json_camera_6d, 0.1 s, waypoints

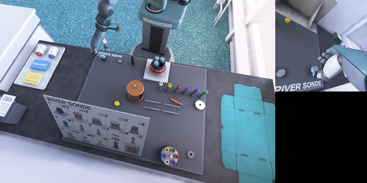R -217 -241 783, 3 36 93, -71 66 -24, 42, tips 15 18 124, 24 75 125, 7 75 125. Base. Camera 732, -2 -36 -93
{"arm": {"position": [-0.217, -0.241, 0.783], "rotation": [0.704, 0.655, -0.275, -0.710, 0.664, -0.235], "gripper": 0.042, "thumb": [0.015, 0.018, 0.124], "index": [0.024, 0.075, 0.125], "middle": [0.007, 0.075, 0.125]}, "base": [0.000, 0.000, 0.000]}

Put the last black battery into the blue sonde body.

{"arm": {"position": [-0.226, -0.242, 0.793], "rotation": [0.696, 0.665, -0.272, -0.718, 0.654, -0.238], "gripper": 0.042, "thumb": [0.015, 0.018, 0.124], "index": [0.024, 0.075, 0.125], "middle": [0.007, 0.075, 0.125]}, "base": [0.001, 0.000, 0.001]}
